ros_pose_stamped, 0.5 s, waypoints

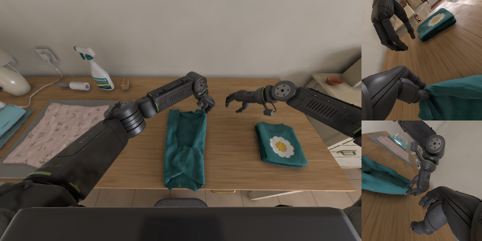R 526 -244 942, 11 17 -98, 53 82 20, 40, tips 13 13 104, 18 66 105, 3 66 105, -10 66 102, -23 68 92. L 550 -124 881, -5 18 -98, -24 95 19, 0, tips 14 -33 105, 19 -44 106, 2 -39 105, -11 -38 102, -24 -40 92. Base. Head 0 54. Camera 127 -3 1403, 58 0 -81, 0 -100 0
right_pose: {position: {x: 0.5258, y: -0.2445, z: 0.9421}, orientation: {x: 0.281, y: 0.954, z: 0.098, w: 0.029}}
right_gripper: {position: 0.0396}
right_thumb: {thumb_x: 0.0129, thumb_y: 0.0134, thumb_z: 0.1044}
right_index: {index_x: 0.0175, index_y: 0.0656, index_z: 0.1052}
right_middle: {middle_x: 0.0032, middle_y: 0.0656, middle_z: 0.1053}
right_ring: {ring_x: -0.0105, ring_y: 0.0661, ring_z: 0.1022}
right_little: {little_x: -0.0233, little_y: 0.0678, little_z: 0.0915}
left_pose: {position: {x: 0.5499, y: -0.1241, z: 0.8809}, orientation: {x: 0.122, y: -0.988, z: -0.092, w: 0.014}}
left_gripper: {position: 0.0000}
left_thumb: {thumb_x: 0.0139, thumb_y: -0.0333, thumb_z: 0.1052}
left_index: {index_x: 0.0190, index_y: -0.0441, index_z: 0.1061}
left_middle: {middle_x: 0.0024, middle_y: -0.0391, middle_z: 0.1053}
left_ring: {ring_x: -0.0108, ring_y: -0.0380, ring_z: 0.1023}
left_little: {little_x: -0.0236, little_y: -0.0398, little_z: 0.0919}
base: {forward: 0.0000, left: 0.0000, turn_left: 0.000}
head: {pan: -0.002, tilt: 0.950}

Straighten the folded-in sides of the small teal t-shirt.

right_pose: {position: {x: 0.5243, y: -0.2490, z: 0.9422}, orientation: {x: 0.281, y: 0.954, z: 0.098, w: 0.029}}
right_thumb: {thumb_x: 0.0130, thumb_y: 0.0132, thumb_z: 0.1044}
right_index: {index_x: 0.0175, index_y: 0.0660, index_z: 0.1052}
right_middle: {middle_x: 0.0032, middle_y: 0.0661, middle_z: 0.1053}
right_ring: {ring_x: -0.0104, ring_y: 0.0662, ring_z: 0.1022}
right_little: {little_x: -0.0233, little_y: 0.0679, little_z: 0.0915}
left_pose: {position: {x: 0.5510, y: -0.1319, z: 0.8720}, orientation: {x: 0.102, y: -0.991, z: -0.087, w: 0.010}}
left_gripper: {position: 0.0004}
left_thumb: {thumb_x: 0.0178, thumb_y: -0.0709, thumb_z: 0.0818}
left_index: {index_x: 0.0146, index_y: -0.0203, index_z: 0.0939}
left_middle: {middle_x: 0.0050, middle_y: -0.0293, middle_z: 0.0989}
left_ring: {ring_x: -0.0108, ring_y: -0.0379, ring_z: 0.1023}
left_little: {little_x: -0.0234, little_y: -0.0406, little_z: 0.0918}
